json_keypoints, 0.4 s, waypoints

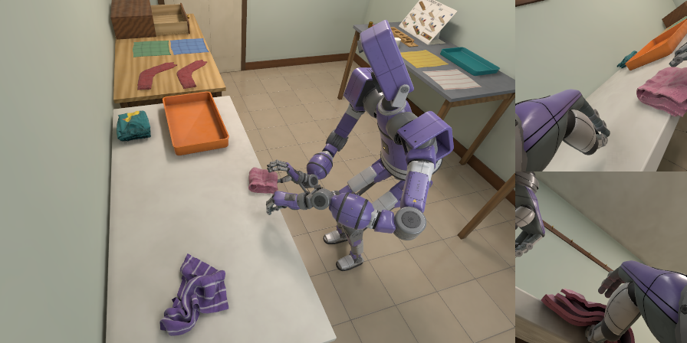R 556 -59 28, 99 -5 -9, 9 -8 99, 57, tips 15 11 124, 21 83 125, 4 84 125, -12 85 122. L 618 137 53, 36 -21 -91, -79 46 -42, 0, tips 13 -43 122, 22 -51 126, 3 -50 126, -13 -51 122. Base. Camera 940 838 1034, -23 -66 -71, -96 28 5
{"right": {"points": [437.1, -53.0, 38.4, 553.2, -56.1, -10.8, 559.8, -62.1, 66.2], "thumb": [15.1, 10.6, 124.3], "index": [20.7, 82.7, 125.4], "middle": [4.4, 83.5, 125.3], "ring": [-12.2, 85.1, 121.9]}, "left": {"points": [574.4, 161.6, 161.9, 610.0, 141.3, 48.7, 625.7, 132.2, 57.0], "thumb": [13.3, -42.8, 122.4], "index": [21.6, -50.9, 125.6], "middle": [3.4, -50.3, 125.8], "ring": [-12.8, -51.0, 122.0]}, "base": [0.0, 0.0, 0.000]}

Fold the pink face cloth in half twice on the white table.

{"right": {"points": [435.6, -57.0, 37.8, 552.2, -56.2, -8.0, 558.0, -66.4, 62.4], "thumb": [15.0, 15.2, 124.3], "index": [20.7, 79.7, 125.4], "middle": [4.4, 81.0, 125.2], "ring": [-12.2, 78.8, 121.9]}, "left": {"points": [574.2, 161.5, 161.8, 609.8, 141.2, 48.5, 625.5, 132.1, 56.9], "thumb": [14.3, -44.3, 122.0], "index": [21.4, -48.8, 124.6], "middle": [3.6, -48.8, 125.0], "ring": [-12.8, -51.1, 122.0]}}
